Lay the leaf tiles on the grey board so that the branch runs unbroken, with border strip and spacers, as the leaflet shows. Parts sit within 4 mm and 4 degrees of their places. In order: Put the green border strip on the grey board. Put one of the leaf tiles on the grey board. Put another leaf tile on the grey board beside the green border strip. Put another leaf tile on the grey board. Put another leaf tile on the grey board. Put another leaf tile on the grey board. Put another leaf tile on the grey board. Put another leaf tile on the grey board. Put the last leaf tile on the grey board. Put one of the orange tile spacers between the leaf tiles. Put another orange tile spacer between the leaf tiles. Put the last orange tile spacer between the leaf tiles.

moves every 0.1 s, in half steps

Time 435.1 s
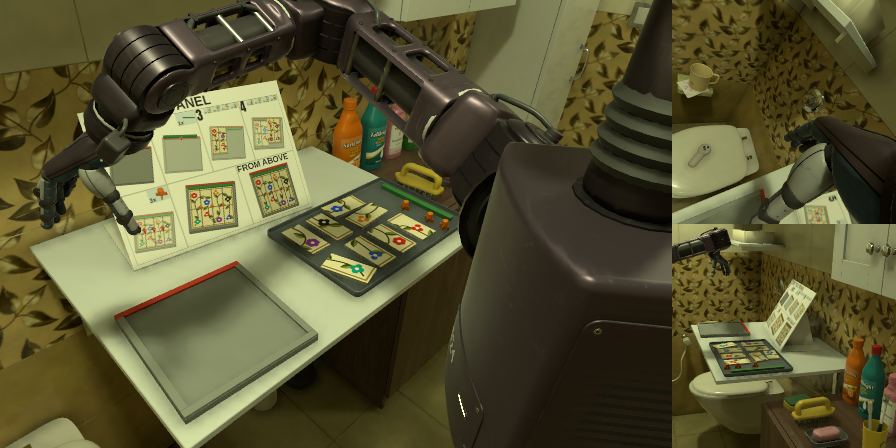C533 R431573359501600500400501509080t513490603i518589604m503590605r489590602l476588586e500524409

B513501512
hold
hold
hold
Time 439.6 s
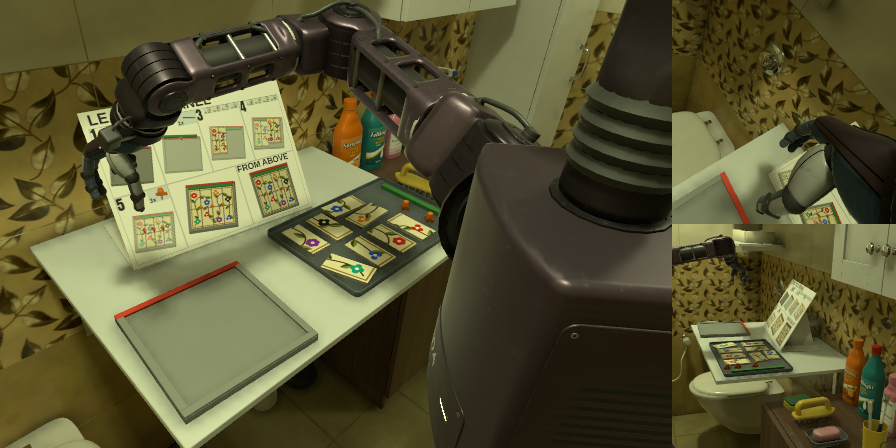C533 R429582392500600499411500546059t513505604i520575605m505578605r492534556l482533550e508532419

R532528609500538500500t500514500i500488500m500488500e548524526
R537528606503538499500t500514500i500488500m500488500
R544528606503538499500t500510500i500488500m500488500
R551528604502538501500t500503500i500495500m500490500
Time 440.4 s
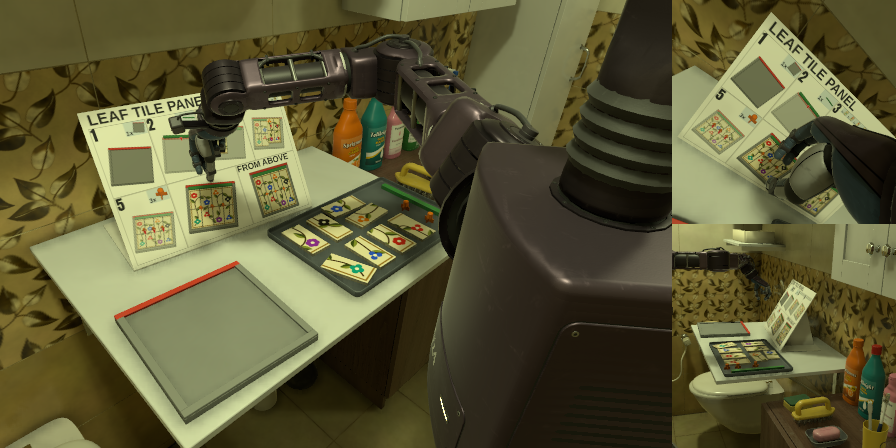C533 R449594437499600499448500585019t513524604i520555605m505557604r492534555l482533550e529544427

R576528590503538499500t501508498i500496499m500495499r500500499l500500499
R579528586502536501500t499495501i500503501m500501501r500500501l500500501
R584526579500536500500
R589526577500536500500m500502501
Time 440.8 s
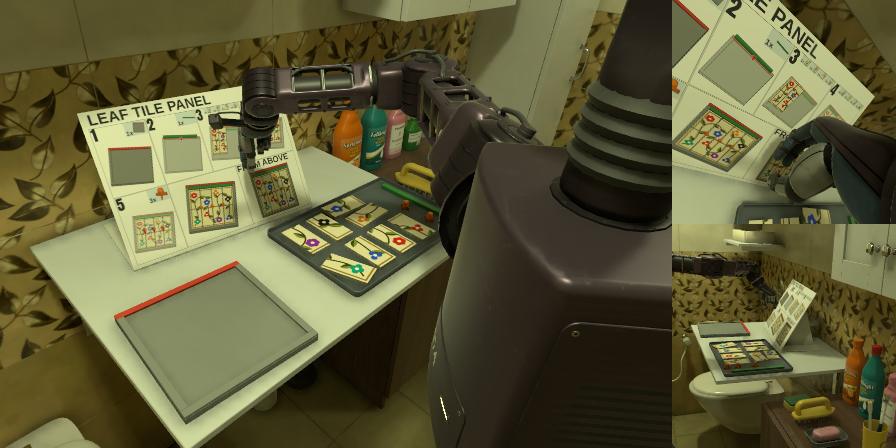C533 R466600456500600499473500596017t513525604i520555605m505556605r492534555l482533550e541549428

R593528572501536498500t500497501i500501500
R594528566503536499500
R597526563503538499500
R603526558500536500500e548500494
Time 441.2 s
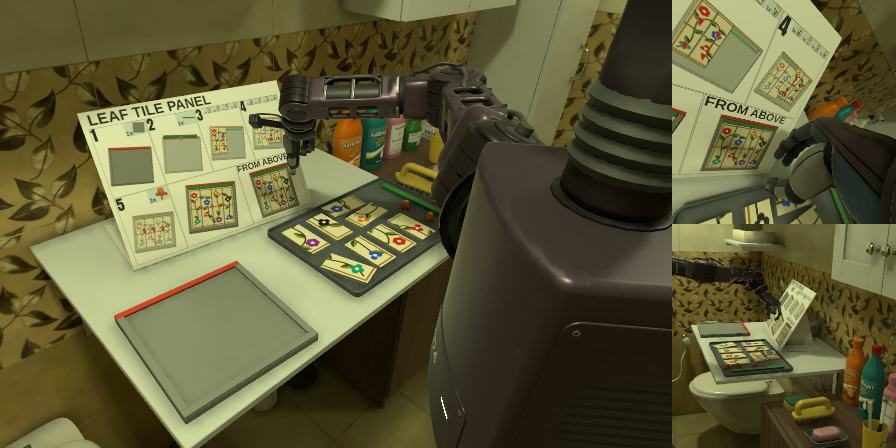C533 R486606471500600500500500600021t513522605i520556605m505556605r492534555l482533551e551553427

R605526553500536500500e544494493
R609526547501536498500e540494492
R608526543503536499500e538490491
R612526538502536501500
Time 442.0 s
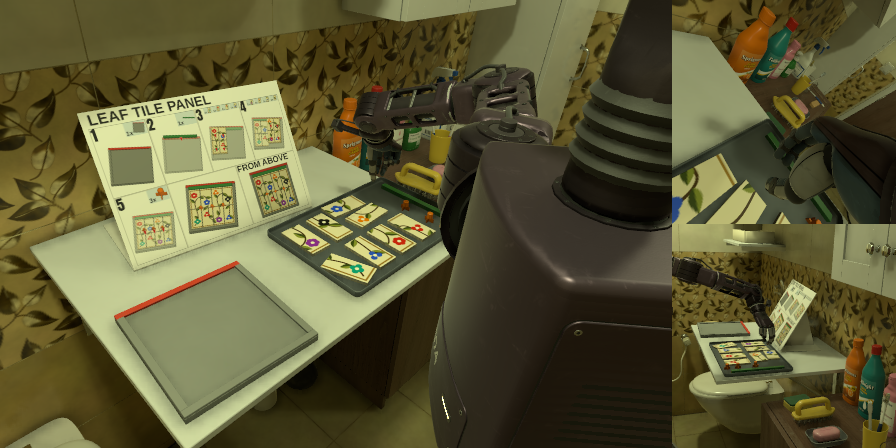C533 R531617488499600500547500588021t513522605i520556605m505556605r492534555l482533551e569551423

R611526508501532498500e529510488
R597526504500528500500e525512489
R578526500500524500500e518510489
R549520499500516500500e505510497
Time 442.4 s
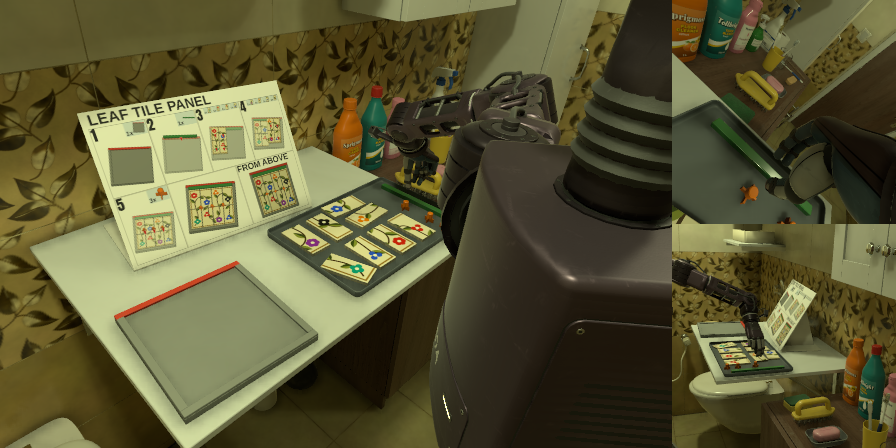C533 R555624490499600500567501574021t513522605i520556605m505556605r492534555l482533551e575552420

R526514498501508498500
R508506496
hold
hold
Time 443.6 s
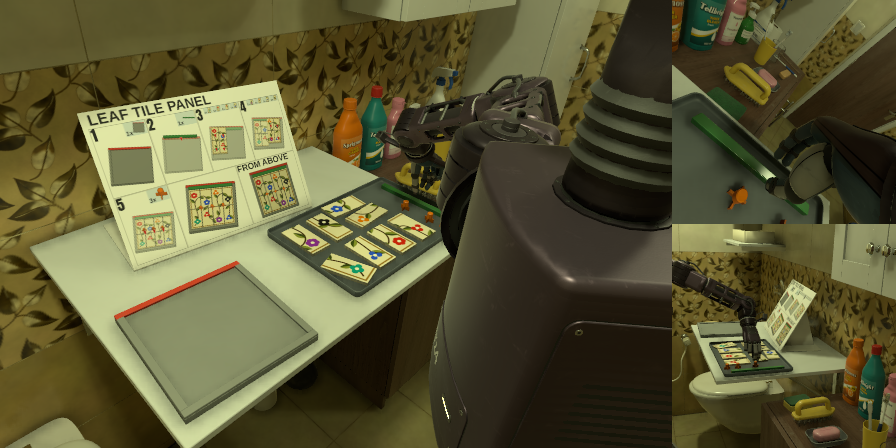C533 R558626490500600500569500572021t513522605i520556605m505556605r492534555l482533551e575553420

R504502499500504500500
R506508500
R504518501
R502536501
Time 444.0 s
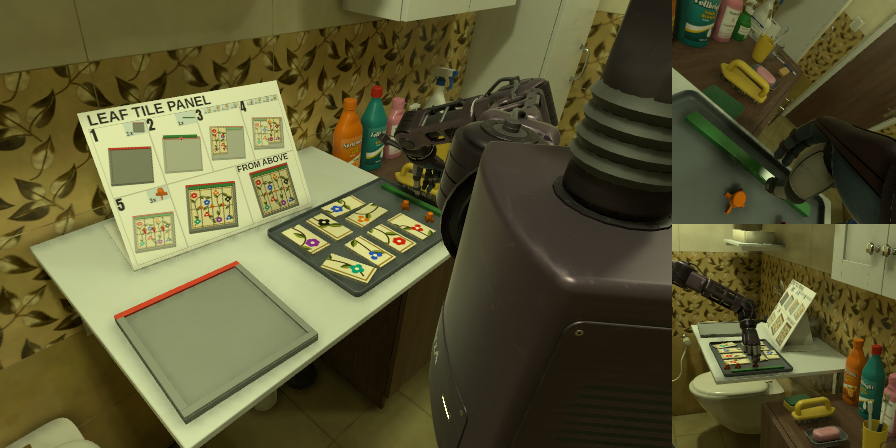C533 R559628490500600500571500571021t513522605i520556605m505556605r492534555l482533551e574554420

R499546497
R496532494
R494512492
R492500491
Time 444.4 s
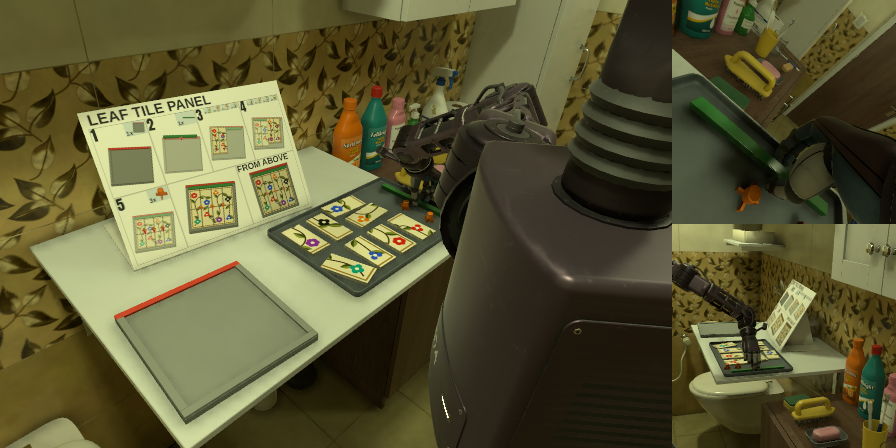C533 R559635490500600500571500571021t513522605i520556605m505556605r492534555l482533551e572556421

R492498491
R496500494
hold
R499504497
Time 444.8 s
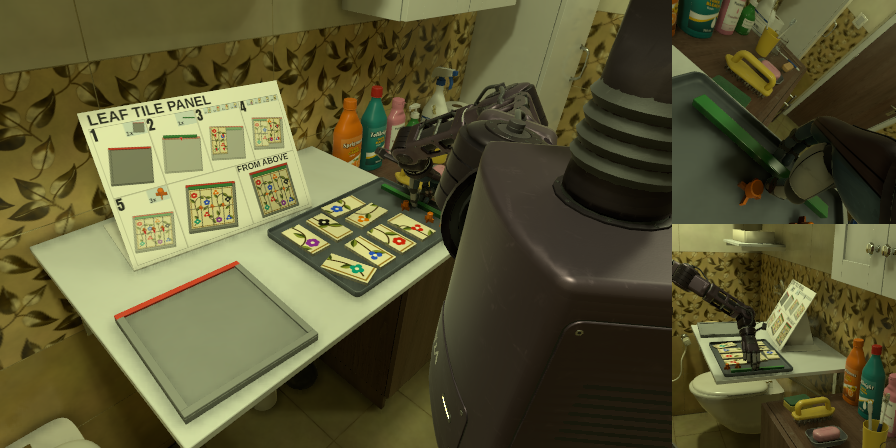C533 R558635489500600500571500571022t513522605i520557605m505556605r492534555l482533551e572556421

R499506497
R498508499
R499506497
R499502497
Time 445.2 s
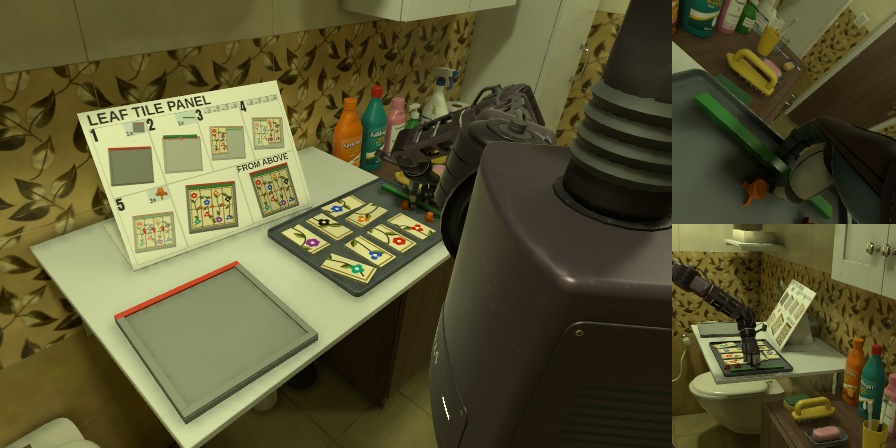C533 R558637489500600500571500571021t512523605i520556605m505556605r492534555l482533551e571557422

hold
hold
Rt500505500i500495500m500495500
hold
R499504497t500506500i500495500m500495500
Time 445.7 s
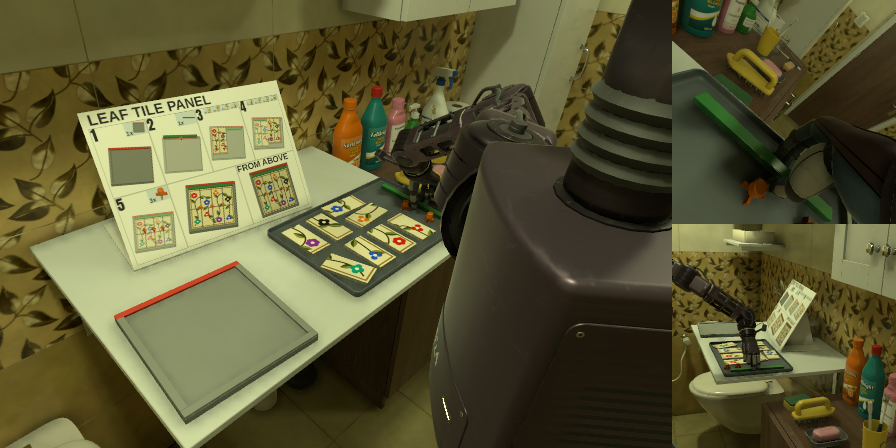C533 R558637489500600500571500571019t512523605i520555605m505554605r492534555l482533551e571557422

Rt500507500i500495500m500495500
Rt501506498i500498499m500498499l500500499
Rt501512496i499496498m500496498r500500498l500500498
Rt502518493i499493497m499494496l501500498
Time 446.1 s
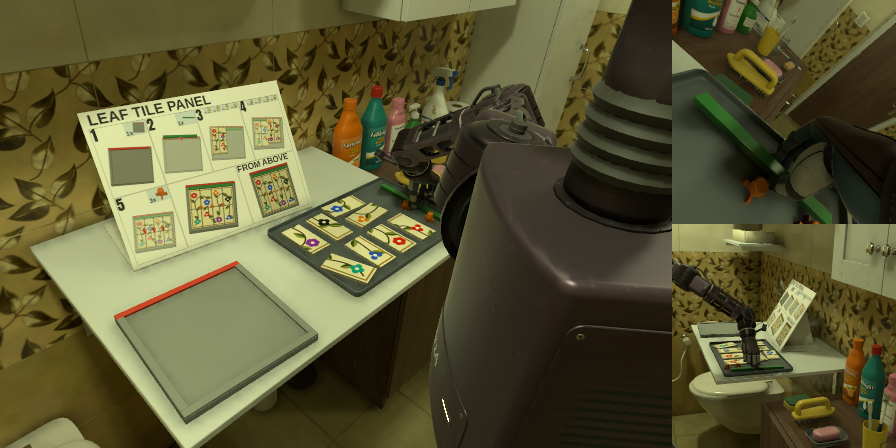C533 R558637489499600500571501571013t512525605i520551605m505550605r492534555l482533550e570557422

Rt503520493r500500497l501500498
Rl501500498
Rr500500498
Ri499493498m500494498r500500498l500500498
R504502499r500500498l500500498
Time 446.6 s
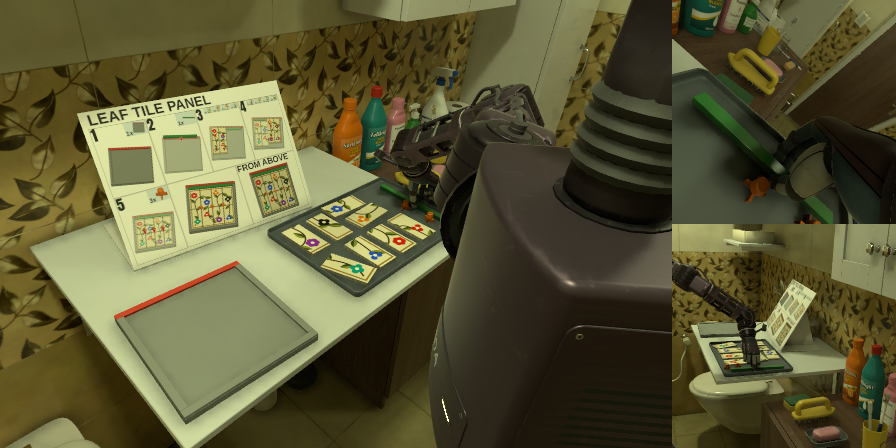C533 R558637489499600500571501571011t512526604i520550605m505549604r492533552l483533547e570557422

R504500499r500500498
R503500499
Rt502519494m500493497r500501498l500501498
R501496498
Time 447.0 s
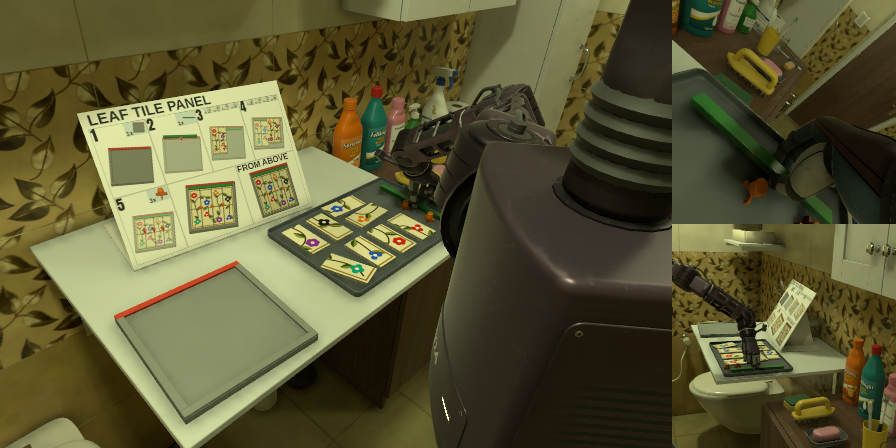C533 R558637489500600500571501571010t512527604i520550605m505549605r492534549l482534545e571557422

R501492498
R501484498
R499478496i498492497r499501499l500501499
R497482495
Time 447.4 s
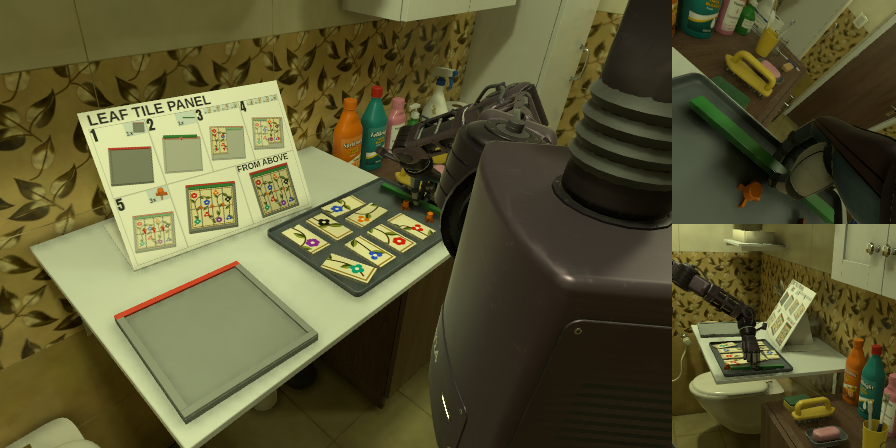C533 R558634490500600500571500571010t512527604i520550605m506550605r492534548l482535544e572556421

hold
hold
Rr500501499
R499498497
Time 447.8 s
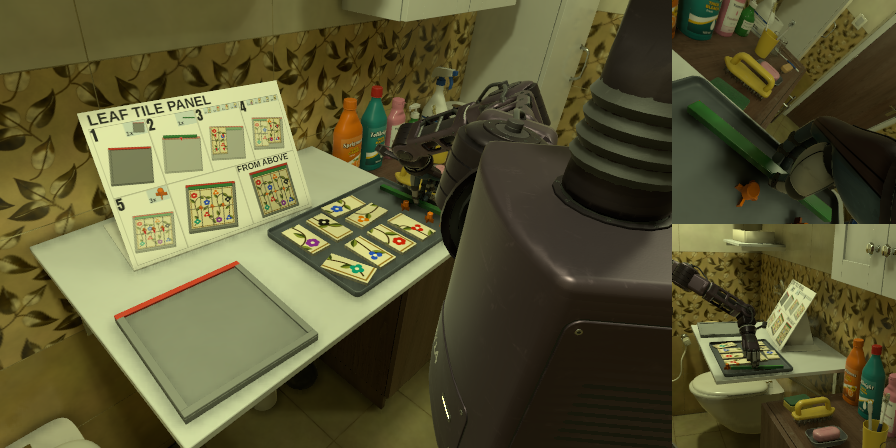C533 R558634489500600500571500571000t513534603i519547604m505547604r491535547l482535543e572556421

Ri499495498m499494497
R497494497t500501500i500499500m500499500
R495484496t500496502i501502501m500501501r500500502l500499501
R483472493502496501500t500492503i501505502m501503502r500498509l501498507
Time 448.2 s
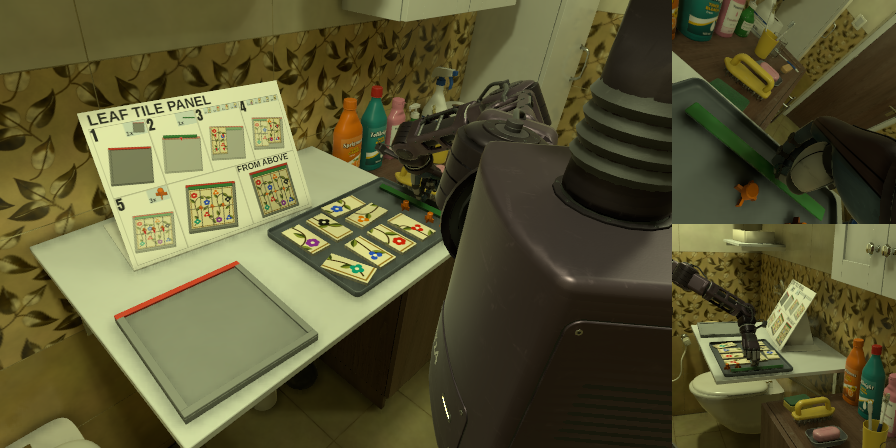C533 R558632489500600500571500571000t513538602i519546604m505545603r491536547l482535543e573555421

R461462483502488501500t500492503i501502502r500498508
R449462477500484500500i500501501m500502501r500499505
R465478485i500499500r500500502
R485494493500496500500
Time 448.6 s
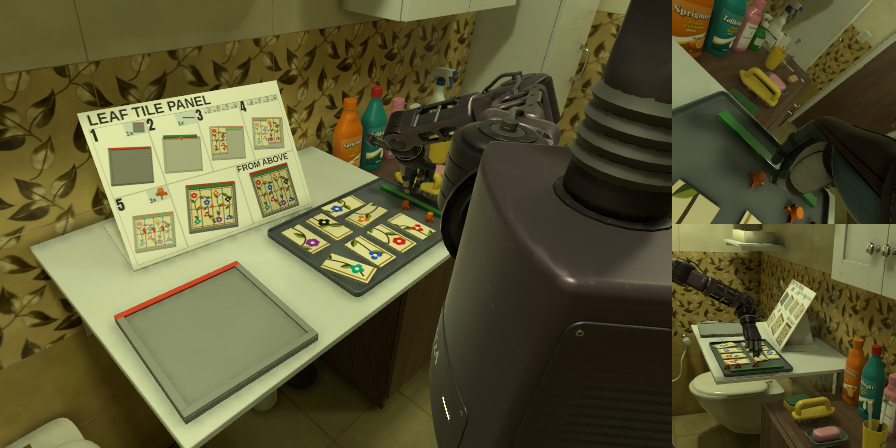C533 R551626486500600500565500576005t513531605i520548605m505548605r492534555l482533550e575552420

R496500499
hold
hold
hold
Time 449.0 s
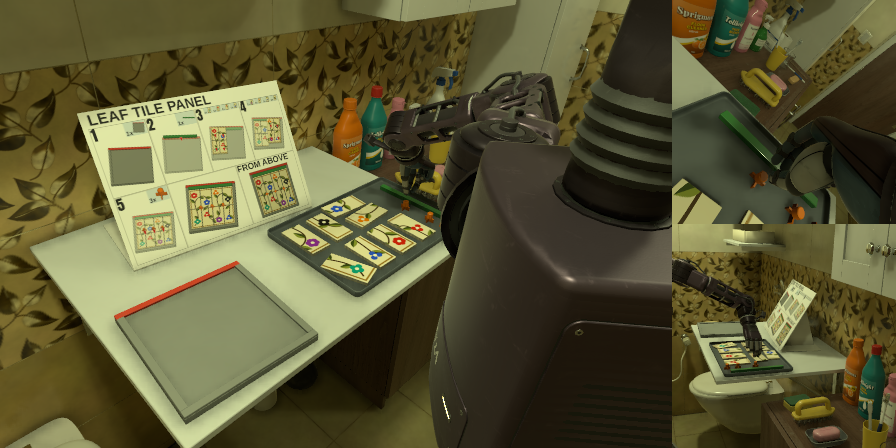C533 R550626486500600500564500577005t513530605i520548605m505548605r492534556l482533550e575552420

R506502500500502500500t500492500i500508500m500508500
R517508505500506500500
R530516510500508500500
R536520514501510498500
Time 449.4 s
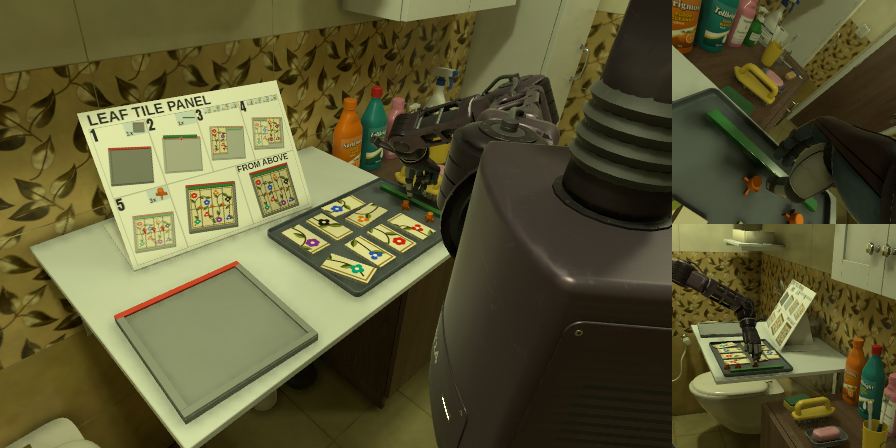C533 R555628488500600500567500574020t513523605i520555605m505555605r492534556l482533550e575553420

R529520509501508498500
R515518505500506500500
R504510499
R499502497
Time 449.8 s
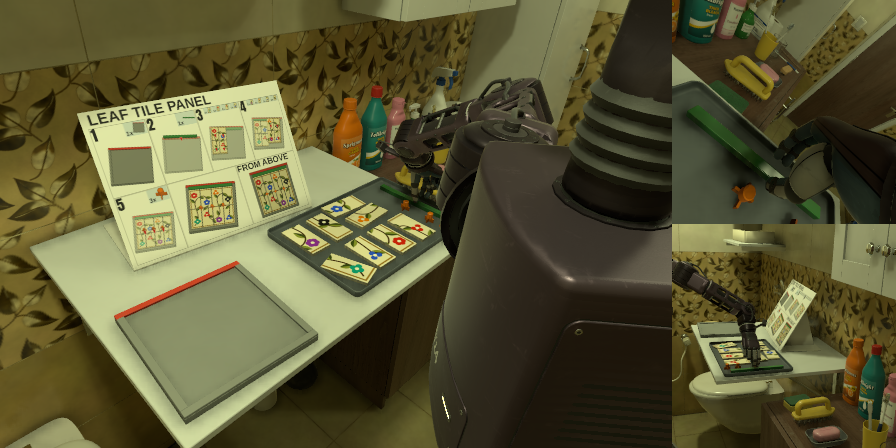C533 R558632490500600500570500571020t513523605i520556605m505556605r492534556l482533550e573554421

hold
hold
R499506497
R498512499
R496518499
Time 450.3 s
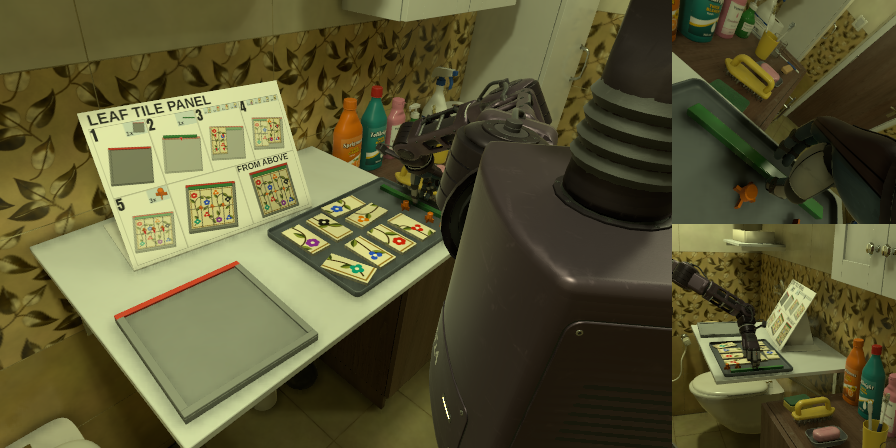C533 R559633490500600500570500571020t513523605i520556605m505556605r492534556l482533550e572555421

R497520497
R499516497
R499510497
hold
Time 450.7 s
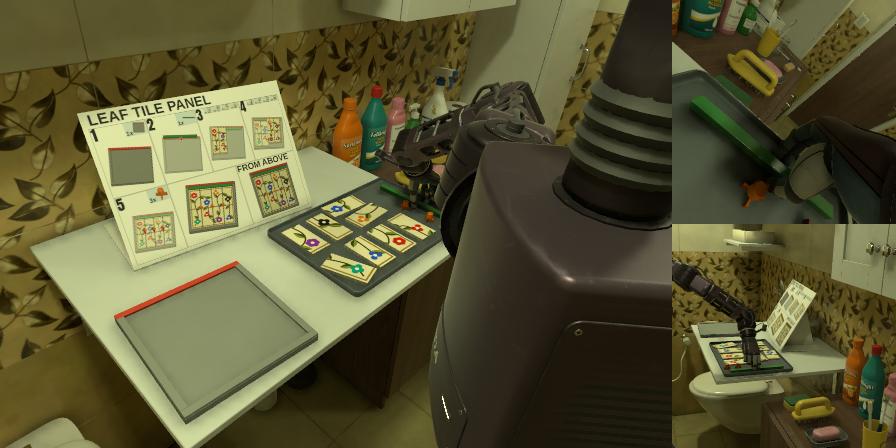C533 R558637490500600500570500571020t512523604i520556605m505555605r492534556l482533550e570556422

hold
hold
Rt500505500i500495500m500496500
R499502497
Rt500506500i500495500m500496500
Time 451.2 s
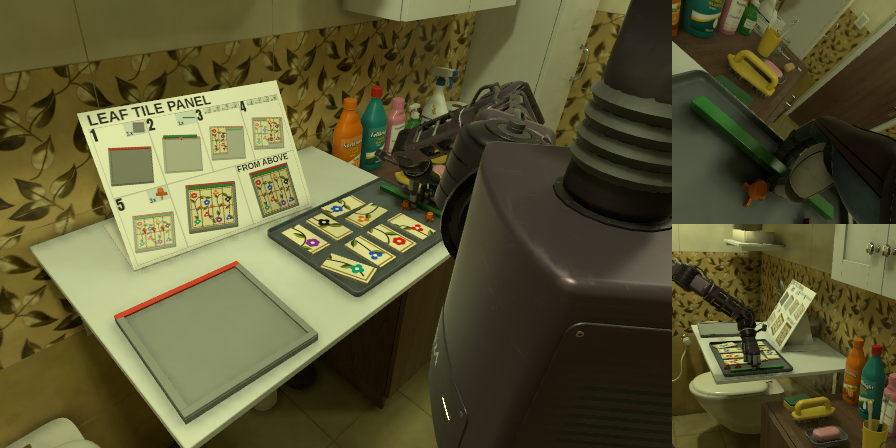C533 R558637490500600500570500571016t512524605i520553606m505553605r492534556l482533550e570556422

Rt500506500i500495500m500496501
Rt501505498i500498499m500499499
Rt501512496i499495498m500497498r500500498l500500499
Rt502519493i498493497m500495497l500500498
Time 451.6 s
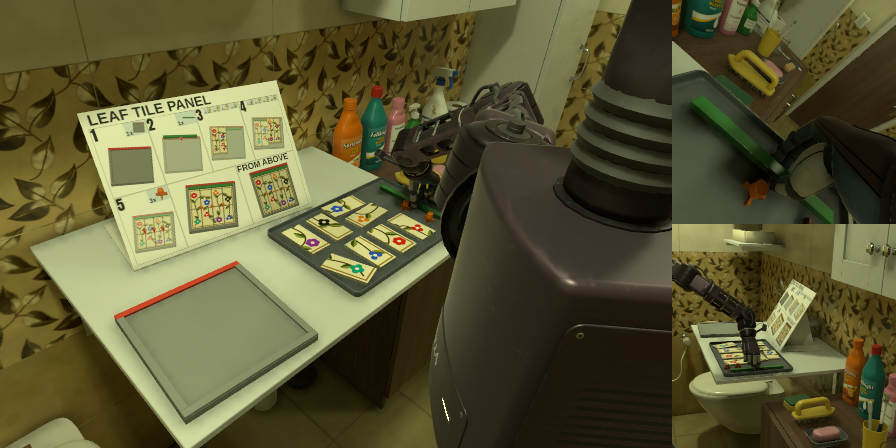C533 R558637490499600500570500571013t512525605i520550605m505550604r492534555l482533550e570556422

R501502498501500498500t502520493m500494497r500500497
Ri499493498l501500498
Ri499492497r500500498l501500498
Rr500500498
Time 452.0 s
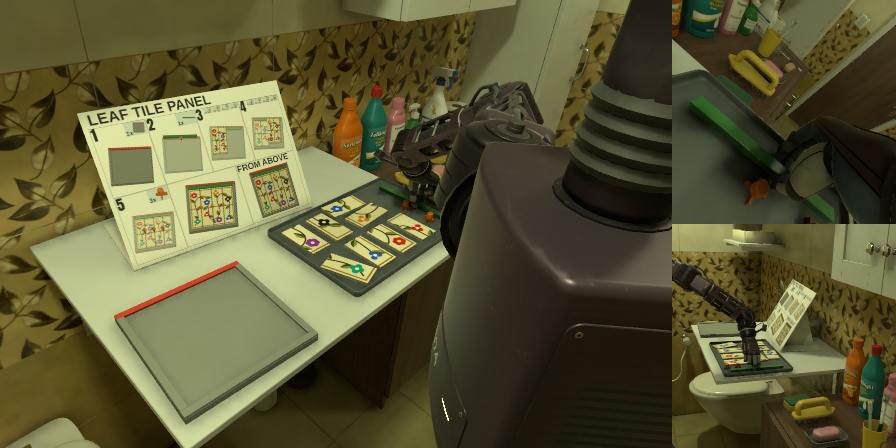C533 R558637490500600500570500571010t512527604i520550605m506550604r492534552l483533547e570556422

R503500499m499494497r500500498l500500498
Rr500500498l500500498
hold
R501498496t503518494m500494498r500500498l500500498
R501496496
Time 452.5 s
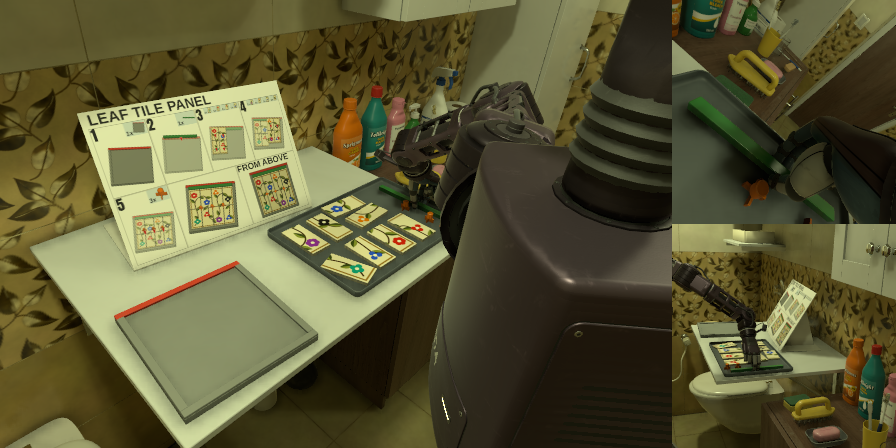C533 R558637490500600500570500571010t512527604i519550605m505550604r492534550l482533544e570556422

R501490498
R499482497
R499478496t502516494m499492496r500501499l500501499
R499484496
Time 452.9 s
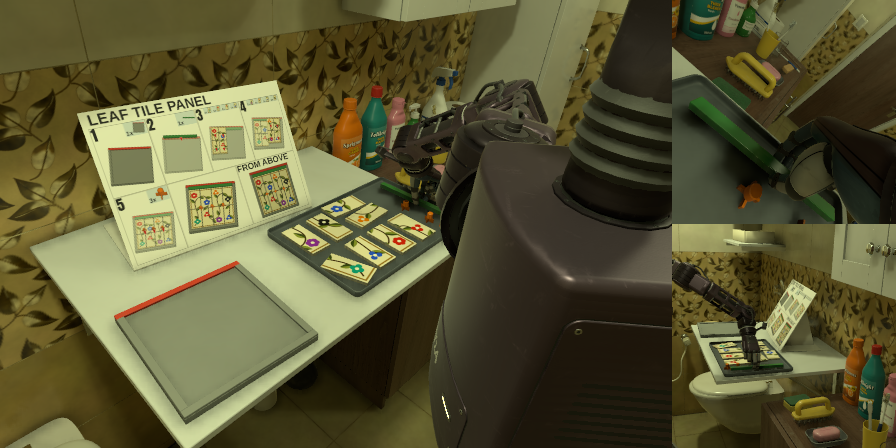C533 R559634490500600500570500571010t512528604i520550605m505550604r492534548l482534543e572555421

R499492497
hold
Rm500493497r500501499l500501500
R497496497
R495486496
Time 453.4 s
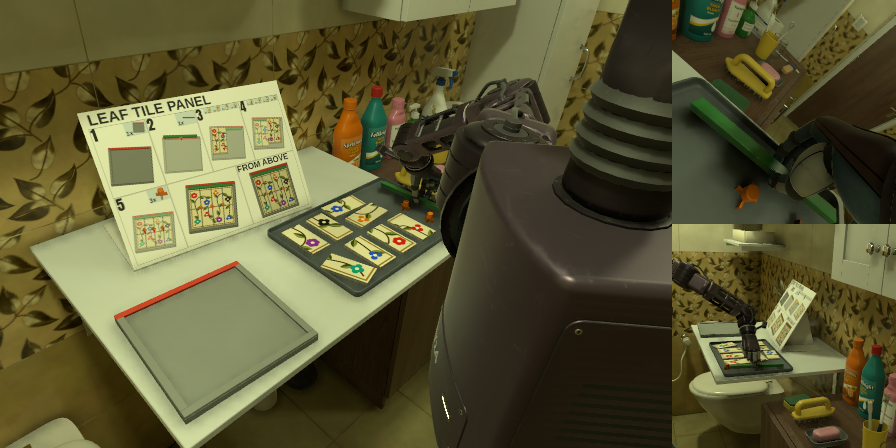C533 R558633490500600500570500571010t512527604i520550605m505550604r492535547l482535543e572555421

R494472494500498500500
R485454487497494501500
R474440477497490501500
R453438462497482503500
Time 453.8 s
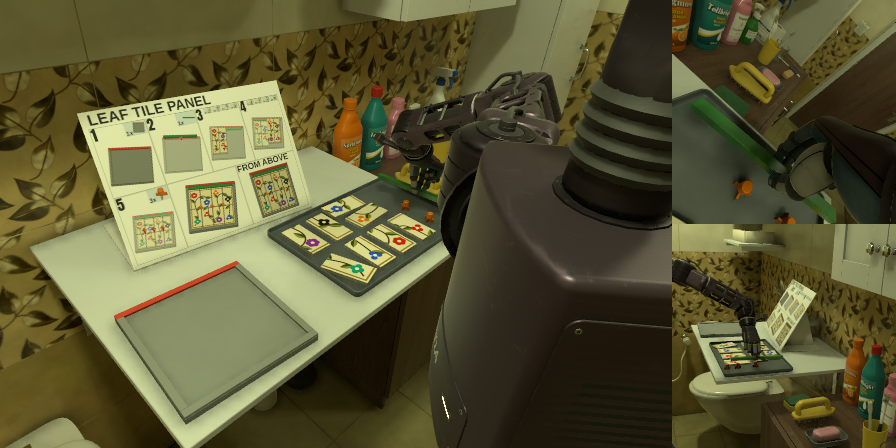C533 R556625488500600499567501574010t512527604i520550605m505550604r492535547l482535543e576551420

R433446447494474504500
R416468435492468506500
R407488428490464505500
R406498428487464506500e480464508
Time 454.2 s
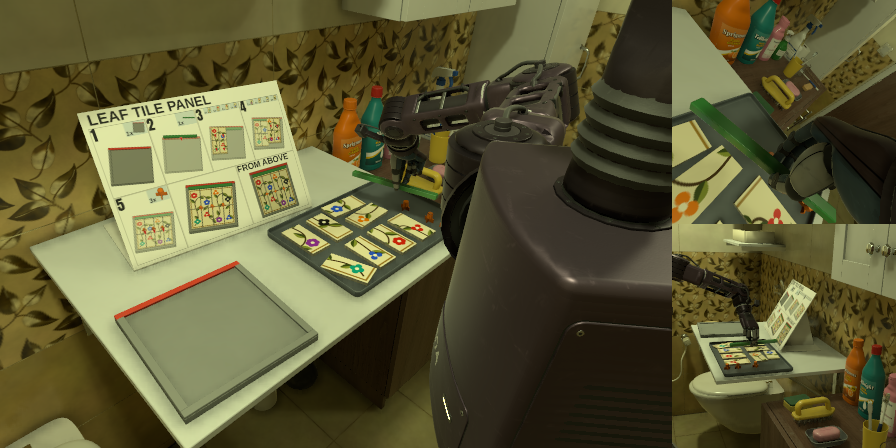C533 R540617475497600494549507587010t512528604i520550605m505550604r492535547l482535543e580547418

R406500426487464506500e475470513
R402502425486464506500
R402500425488462505500
R406502426491462503500
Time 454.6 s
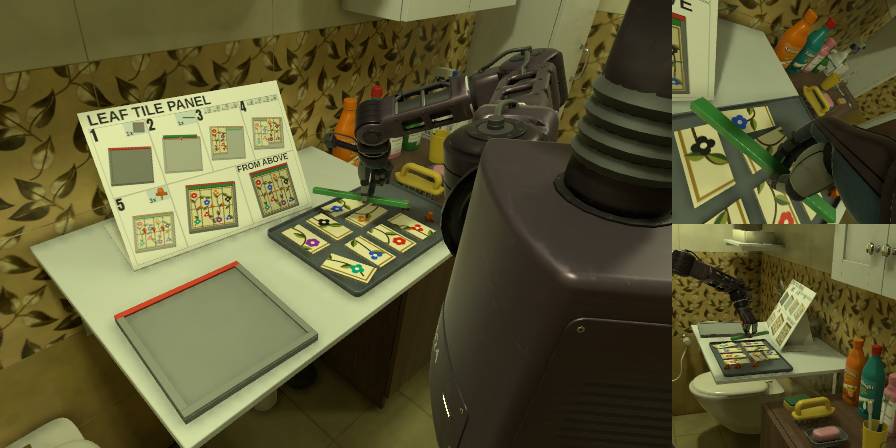C533 R520617460496599485525516596010t512528604i520550605m505550604r492535547l482535543e575543420

R406500428493464502500
R404500425494464500500
R404500425498464499500
R406500426502464501500e441518519
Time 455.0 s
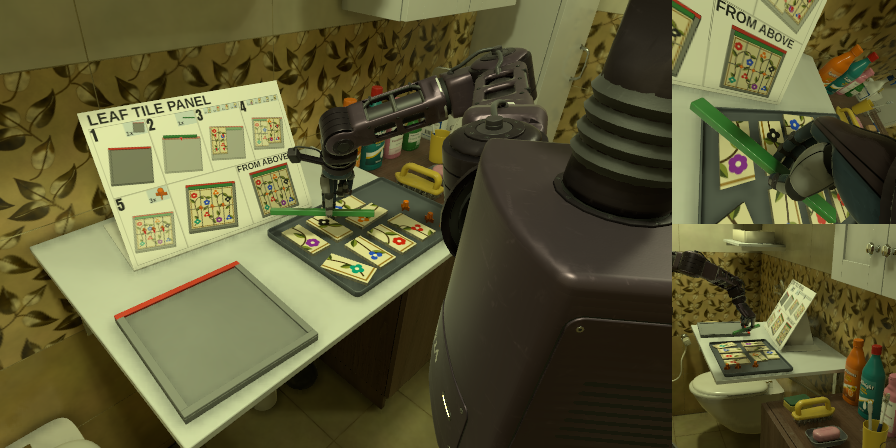C533 R501618444501598481499519598010t512528604i520550605m505550604r492535547l482535543e564545424

R406498426504464501500
R407498424508464502500
R407498424510464503500
R407500424511464504500
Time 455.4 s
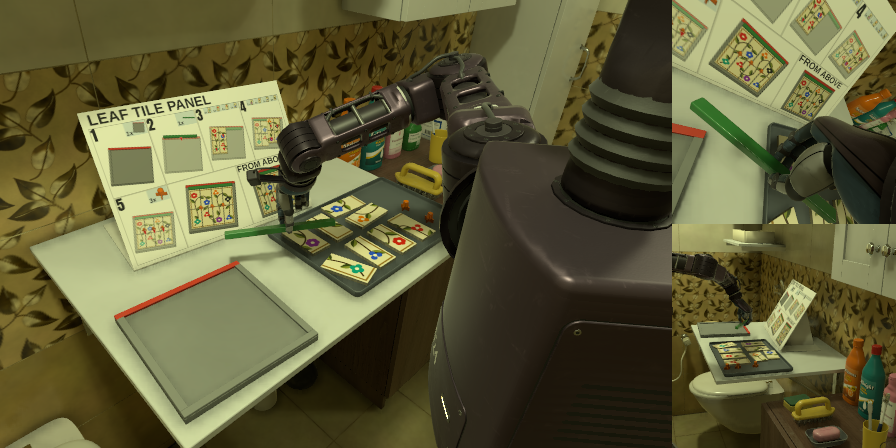C533 R481618429504599487473514595010t512528604i520550605m505550604r492535547l482535543e549548428

R407500424511464506500
R409498424511464506500
R411500425511464506500
R414512428508464507500e413516485
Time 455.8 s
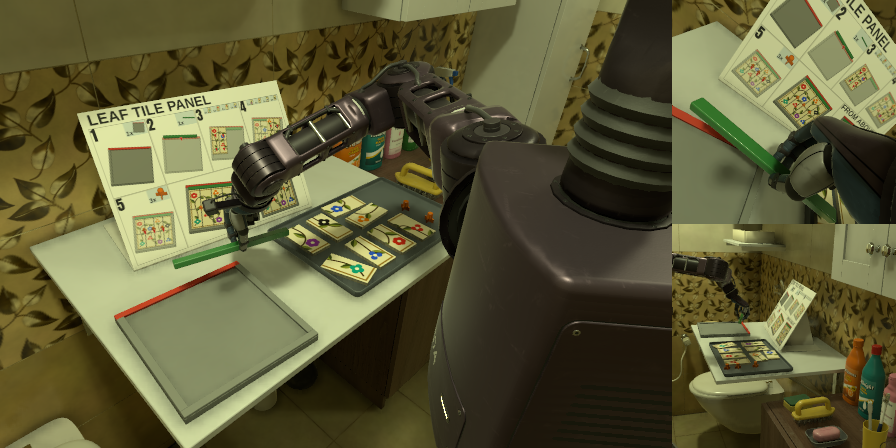C533 R462618414503600496448505585010t512528604i520550605m505550604r492535547l482535543e530553427

R421526433506468506500e418516480
R439542449504474506500e435516481
R459554464501482503500e453522483
R477546480501490503500
